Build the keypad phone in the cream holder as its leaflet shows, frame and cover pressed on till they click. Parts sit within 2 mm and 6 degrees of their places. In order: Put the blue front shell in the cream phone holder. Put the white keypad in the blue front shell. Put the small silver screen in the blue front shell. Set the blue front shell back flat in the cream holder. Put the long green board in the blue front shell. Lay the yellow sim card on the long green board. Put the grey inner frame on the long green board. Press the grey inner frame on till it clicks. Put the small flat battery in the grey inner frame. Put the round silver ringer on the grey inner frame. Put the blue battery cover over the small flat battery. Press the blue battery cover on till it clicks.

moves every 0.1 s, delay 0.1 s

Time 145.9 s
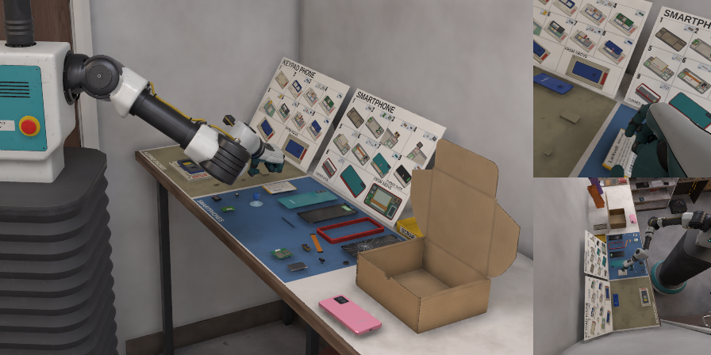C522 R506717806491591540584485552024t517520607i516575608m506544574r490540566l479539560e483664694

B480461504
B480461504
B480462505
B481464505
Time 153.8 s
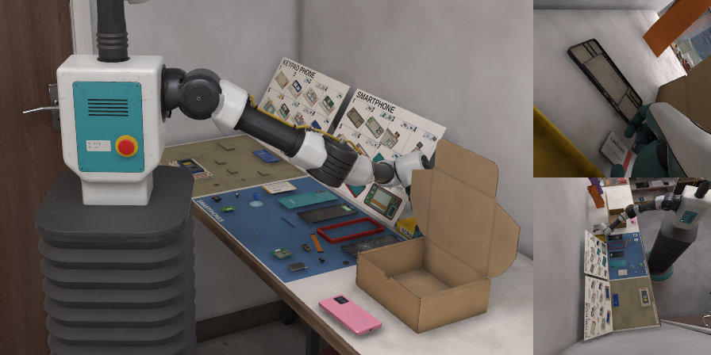C522 R604731709482598487557500418022t517521607i517573607m506544575r490540566l478539560e538659684

hold
hold
R497499500
R497501499
R497503499
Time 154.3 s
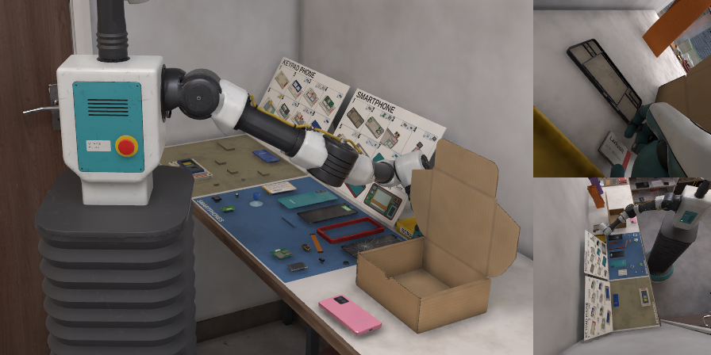C522 R603731709482597488557500418022t517521607i517573607m506544575r490540566l478539560e537660684

R498504499
R497503500
hold
R498498499500499499500
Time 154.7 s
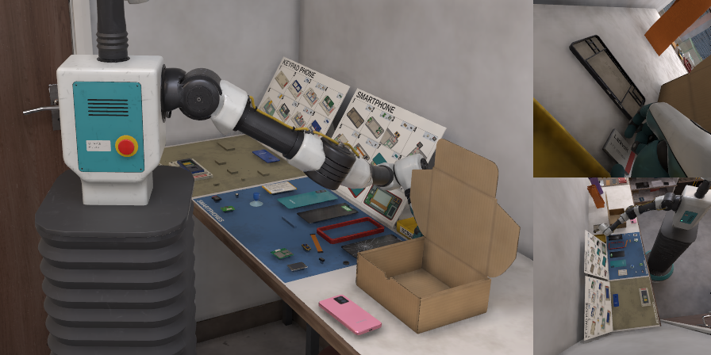C522 R603733709481597488556500417022t517521607i517573607m506544575r490540566l478539560e536662685

hold
hold
hold
Rt501505500i501495500
hold
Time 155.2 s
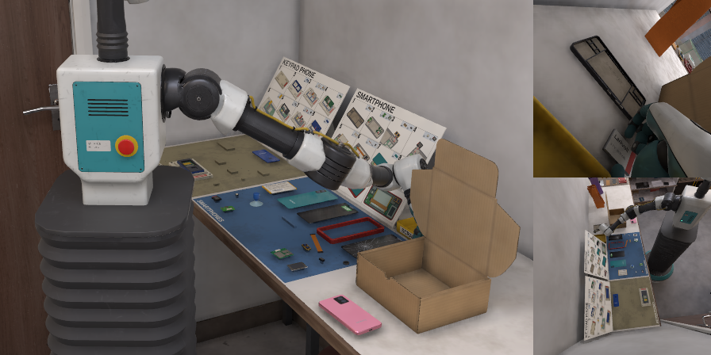C522 R603733709482598487557500418022t517521607i517573607m506544575r490540566l478539560e536661685

hold
Rt499500500i499500500
Rt500500499i500498499m500500499r500500499l501500499
Rt500503498i501496498m500500497r500500497l501500497
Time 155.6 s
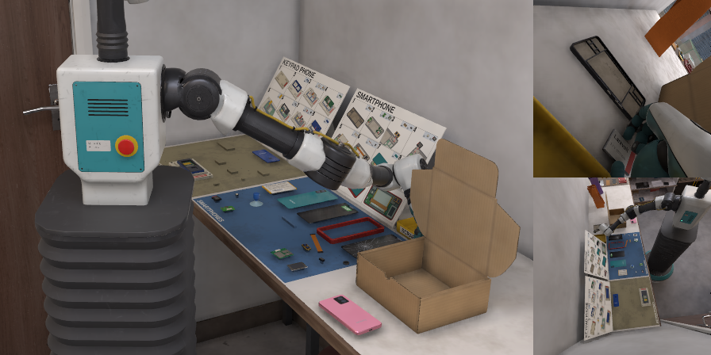C522 R603733709482598487557500418017t517524607i517569608m506544575r490540566l478539560e536661685

hold
Rt500505499i500495499m500500497r500500497l501500497
Rt500504499i500495499m500500497r500500497l501500497
Rm500500497r500500497
